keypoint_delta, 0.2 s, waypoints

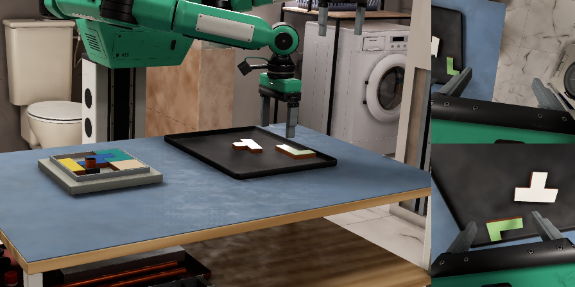R 163 401 1646, 1 100 1, -47 -1 88, 100. L 335 195 1890, 0 100 0, 86 0 51, 110. Camera 476, 1 26 96, 100 -4 0

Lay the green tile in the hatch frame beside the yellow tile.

R529518515501500499501501498 L500500500499500500499500500
